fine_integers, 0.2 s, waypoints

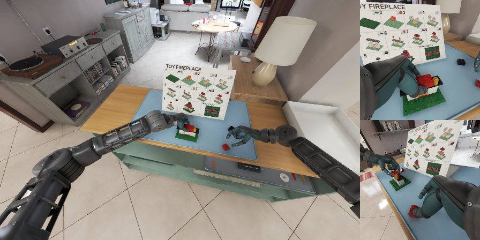R 598 -183 55, -36 59 -73, 85 52 0, 19, tips 15 23 125, 15 71 126, 6 44 74, -10 40 66. L 626 58 67, 0 -54 -84, -100 4 -3, 13, tips 18 -28 124, 16 -68 125, 6 -45 63, -10 -43 56. Base. Camera 235 16 618, 61 13 -78, 21 -98 0
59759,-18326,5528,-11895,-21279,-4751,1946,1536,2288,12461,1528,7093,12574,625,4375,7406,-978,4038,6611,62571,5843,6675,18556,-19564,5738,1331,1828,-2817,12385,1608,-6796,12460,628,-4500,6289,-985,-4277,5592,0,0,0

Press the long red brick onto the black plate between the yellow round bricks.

59553,-18434,5513,-11901,-21242,-4704,3554,1536,1208,12460,1529,8164,12572,628,4397,7331,-977,4007,6565,62505,5858,6635,18686,-19492,5408,0,1775,-2706,12386,1616,-6847,12462,631,-4420,6341,-983,-4281,5585,-17,0,0
